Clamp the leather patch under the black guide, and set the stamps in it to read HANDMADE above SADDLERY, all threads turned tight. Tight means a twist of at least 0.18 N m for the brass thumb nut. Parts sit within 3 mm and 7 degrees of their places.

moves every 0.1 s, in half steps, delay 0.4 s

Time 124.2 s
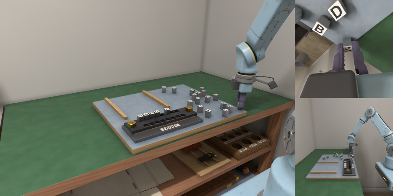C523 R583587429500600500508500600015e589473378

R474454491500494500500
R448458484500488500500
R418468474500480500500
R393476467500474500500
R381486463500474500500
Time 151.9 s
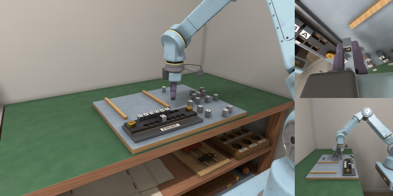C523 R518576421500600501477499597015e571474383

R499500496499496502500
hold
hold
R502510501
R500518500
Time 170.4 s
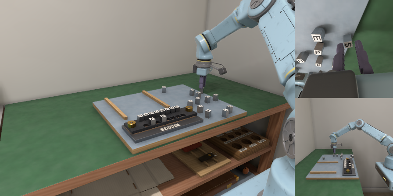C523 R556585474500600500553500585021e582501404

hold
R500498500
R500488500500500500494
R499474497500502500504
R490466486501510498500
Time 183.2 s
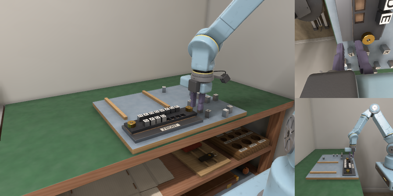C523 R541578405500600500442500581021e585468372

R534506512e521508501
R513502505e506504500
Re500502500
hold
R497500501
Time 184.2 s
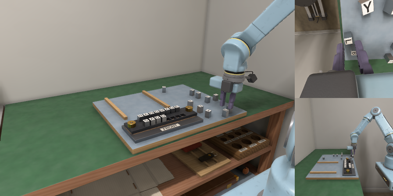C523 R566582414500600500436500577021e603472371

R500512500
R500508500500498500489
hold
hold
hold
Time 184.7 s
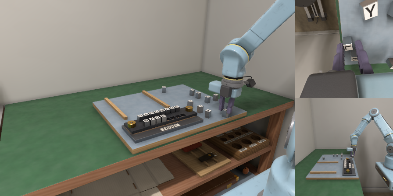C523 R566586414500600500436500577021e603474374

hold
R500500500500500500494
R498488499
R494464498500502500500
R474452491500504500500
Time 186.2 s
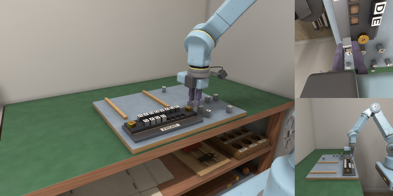C523 R529575402500600500445500584015e580467372

hold
R498500499500502500500
hold
hold
R500508500
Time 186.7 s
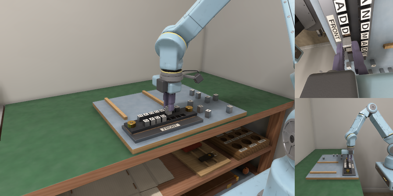C523 R513576397500600500449500586015e569469376

R500516500
R500520500
R500520500
R500520500
R500516500
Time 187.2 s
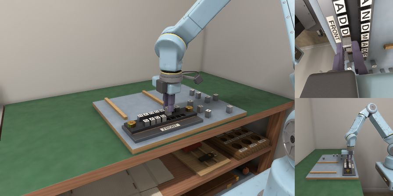C523 R513578397500600500450500586015e568469377

R500512500
R500510500
R500506500
R500502500
hold
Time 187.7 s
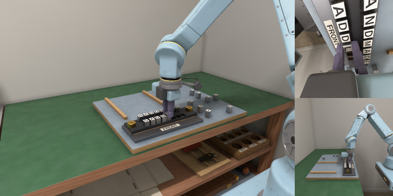C523 R513582397500600500449500586015e566472380

hold
R500502500500500500510
R500502500500500500506
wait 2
R500496500
R501490498
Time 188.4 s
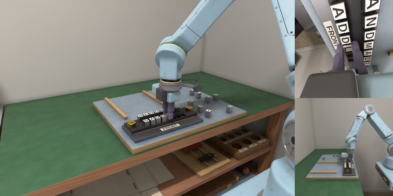C523 R513583397500600500450500586017e566472380

R503484499500502500500
R503476503500504500500
R511476523500512500500
R521484550500526500500
R533492577499542502500
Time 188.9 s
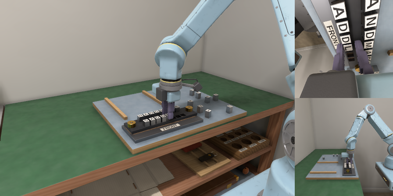C523 R513582397500600500450500586021e567471379

R540496594500552500500
R545500604500556500500
R545504609500558500500e522532535
R546506605500558500500
R548508607500560500500
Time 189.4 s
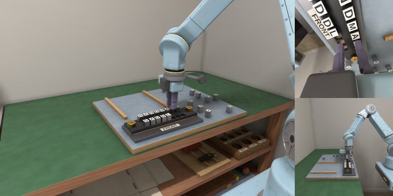C523 R519577409500600500472500596021e572472380

R545510609501560498500
R545510609501558498500
R545510604502558501500
R543510602502556501500
R536510584500546500500
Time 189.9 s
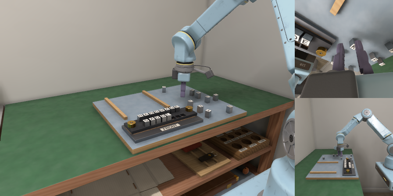C523 R530578436500600499522501598021e575479388

R525508557501532498500
R514504532503518499500
hold
hold
R500500500500500500500
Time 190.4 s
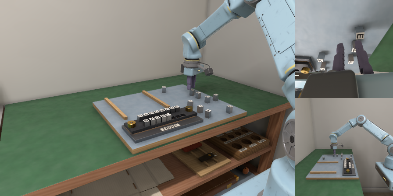C523 R542581465500600499570501572021e574494400

R500500500
R500506500
R500512500
R500518500e508512507
R500522500e508512509
R502520501
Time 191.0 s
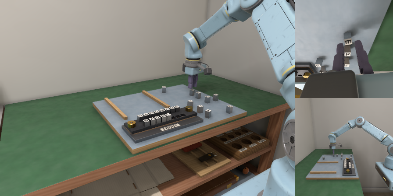C523 R543582467500600500573500568021e574495401

R500514500
R500508500500500500489
R500502500
hold
hold
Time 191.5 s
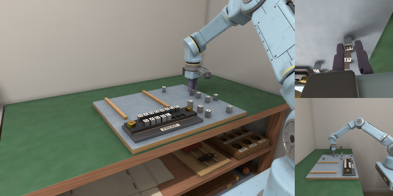C523 R543586467500600500573500568021e575497402

R500486500
R500462500500500500494
R497450490500494500504
R491454476500486500500
R481464451500472500500
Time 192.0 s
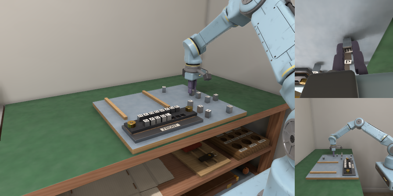C523 R543587467500600500573500568015e575497402

R470472422500456500500
R461482400500444500500
R457488390498438499500
R456492388498434499500e507456454
R456494388500434500500
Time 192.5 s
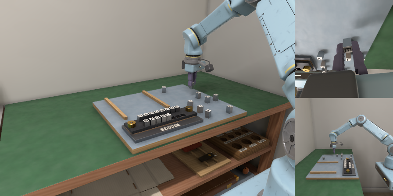C523 R540576460500600500562500579015e576486394

R457498390500436500500
R456500388497436501500
R457504390497438501500
R459508393500440500500
R465510412500450500500
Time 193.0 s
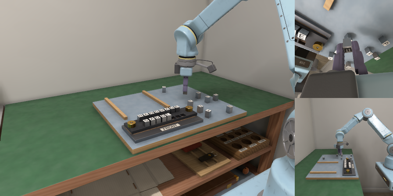C523 R529573430500600501506499600015e576474382

R477508439498466499500
R488508466498480499500
R496504488
hold
hold
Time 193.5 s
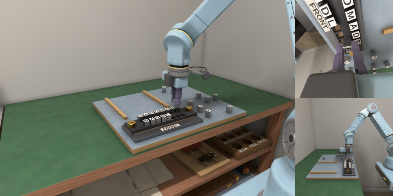C523 R519575402500600500455500589015e572468375

R499500502
hold
R499500502
R499500502
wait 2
R500508500
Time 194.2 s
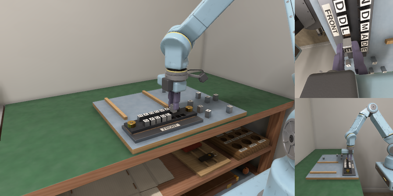C523 R518576400501600500450500586015e571468375

R501518498
R499524497e498512518
R499522497
R500518500
R500516500
R500514500
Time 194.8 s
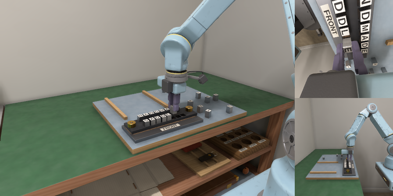C523 R518579400501600500450500586015e570470377

R500512500
hold
hold
hold
hold
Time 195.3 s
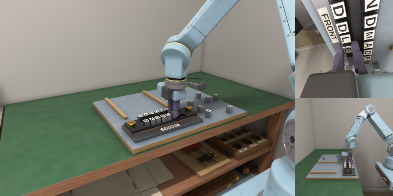C523 R518583399501600500450500586015e569472380

hold
hold
hold
R500502500500500500510
R500502500500500500506
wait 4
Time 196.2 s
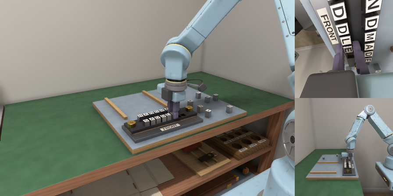C523 R518584399500600500450500586025e569472380

R501496498
R503492497
R503486499
R500480500
R497480516500512500500
R498482542500532500500
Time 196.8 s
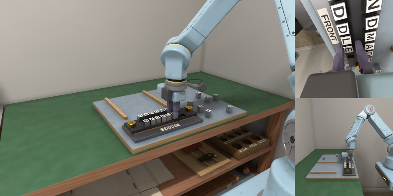C523 R518583399500600500450500586021e569472380

R495488575500554500500
R492490603500576500500
R491496619500590500500
R491502624500594500500
R492504628502596501500e472550552
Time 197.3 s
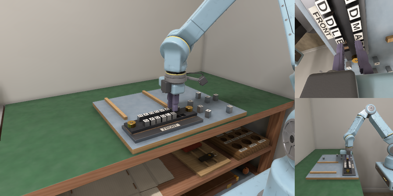C523 R517578408500600500471500596021e570472380

R492508628502596501500e469558553
R491510626500594500500e461564552
R491510619500590500500e456568548
R491510611503584499500e455570544
R493508601503576499500
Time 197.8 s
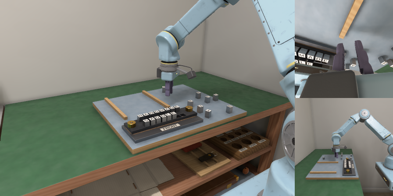C523 R515578439500600500548500588021e564480389

R491508592500570500500
R494508572500556500500
R496508556502542501500
R497504533502522501500
R500502513500508500500
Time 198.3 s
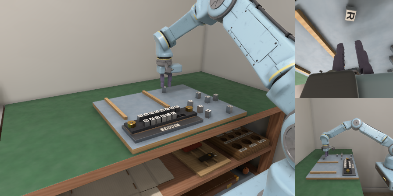C523 R512580469500600500596500526021e553499402

hold
R500500500
hold
R500506500
R502514501502502501500
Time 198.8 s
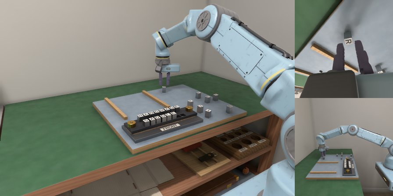C523 R511582479500600499600500500021e546513408

R502520501
R502520501
R500518500
R500512500500500500489
R500506500
hold
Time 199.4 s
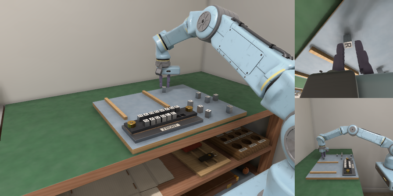C523 R512585479500600500600500499021e547513408

hold
hold
R498490499500500500494
R499478497500498500500
R503468480500484500500
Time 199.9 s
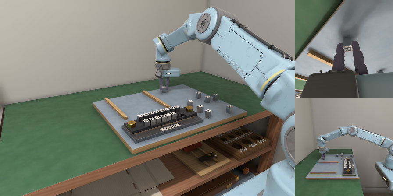C523 R512587479500600500600500499015e547515409

R507468456500466500500
R511472432500448500500
R512478415498434499500e545420462
R512482405498426499500e548422459
R513480395500418500500e548422453
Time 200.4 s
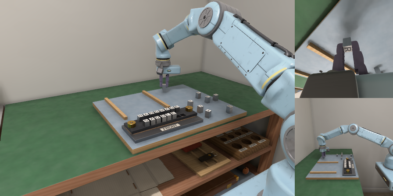C523 R512582475500600500599500512015e549507405

R514480384500408500500e548426447
R517482377500404500500e547432444
R515486376498404499500e544440445
R514490378499406497500e539450448
R516496379500404500500
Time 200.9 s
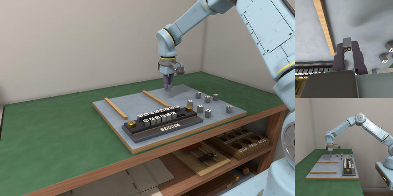C523 R515577451500600500572500569015e559489396

R516502381498406499500
R514506393498418499500
R510510421498438499500
R508508452500462500500
R503506480500482500500
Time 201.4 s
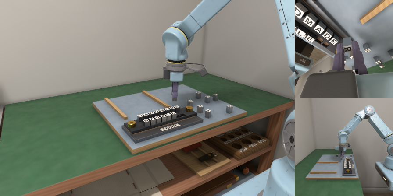C523 R521574414500600501480499598015e572471378

hold
hold
R500500500
R500502500
R500510500
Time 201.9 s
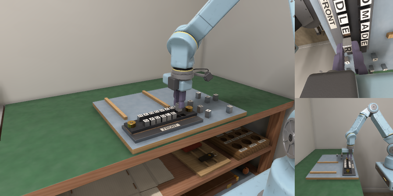C523 R522576402500600501449500586015e574468374

R498518499
R498522499
R500522500
R502518501
R500516500
R500514500
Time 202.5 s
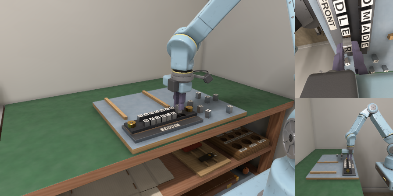C523 R522578402500600500449500586015e573469376

R500510500
hold
R500502500
hold
hold
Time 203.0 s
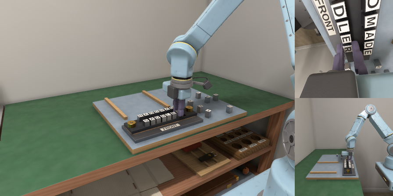C523 R522583402500600500449500586015e571471379

R500502500498500499510
R500502500498500499506
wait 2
R500498500
R501494498
R501486498
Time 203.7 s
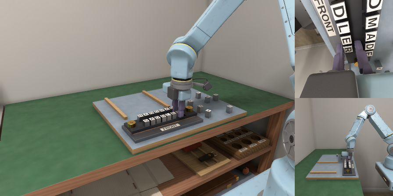C523 R522584402500600500449500586025e572472379

R504478499500504500500
R511476504500516500500
R528482512500540500500
R546492520500564500500e519488483
R563502526500586500500e522490486
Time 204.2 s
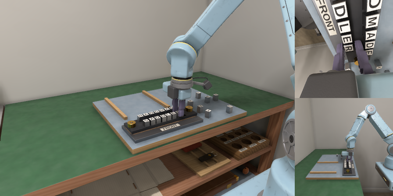C523 R522582402500600500449500586021e573470377

R572506531500600500500
R574510532500604500500
R568512530500596500500
R552512522500572500500
R531510513501544498500
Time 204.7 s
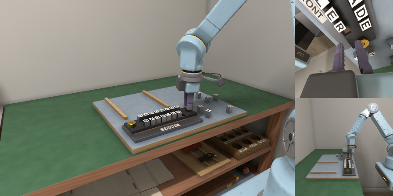C523 R534579407500600500504500600021e577467372

R513506505501520498500
hold
hold
hold
hold
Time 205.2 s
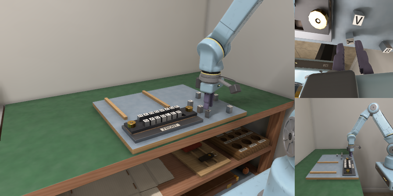C523 R548582413500600500565500576021e578467372

R499508502
R499516502
R500520500
R501520498
R502516501
R501512503500500500489
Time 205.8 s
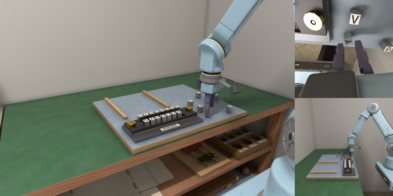C523 R548583413500600500566500575021e577467373

hold
hold
hold
R498498499
R498486499500502500494
